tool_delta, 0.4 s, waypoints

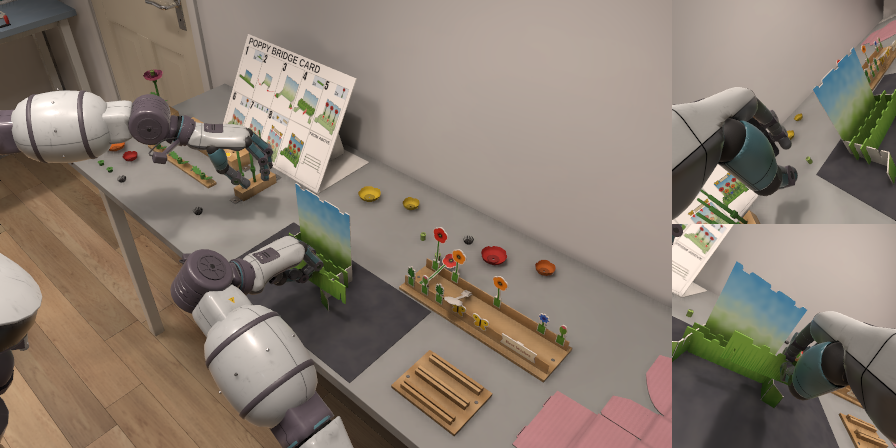R -99 838 837, 36 89 27, 72 -45 53, 0, tips 27 75 142, 30 88 155, 8 54 93. L -218 774 1108, 37 92 7, -91 38 -17, 26, tips 22 -34 153, 30 -81 155, 5 -81 154. Base. Camera 922, -3 64 77, 100 4 0

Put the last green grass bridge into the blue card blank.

R569507517500500500500t500503498i500495499m500500500 L500500500500500500499t500500500m500500500 B500500500
